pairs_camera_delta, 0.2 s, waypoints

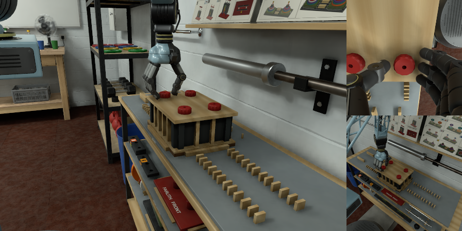R -32 -94 964, -1 94 34, -95 10 -30, 54, tips 0 -40 176, 30 37 178, 0 38 178, -30 37 178. Camera 389, 1 -94 -33

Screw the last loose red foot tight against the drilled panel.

position x=+0 y=+1 z=+0 rotation rx=+0.3 ry=-23.6 rz=-8.1 grip=-1 thumb thumb_x=+0 thumb_y=+2 thumb_z=+0 index index_x=+0 index_y=-2 index_z=+0 middle middle_x=+0 middle_y=-2 middle_z=+0 ring ring_x=+0 ring_y=-1 ring_z=+0
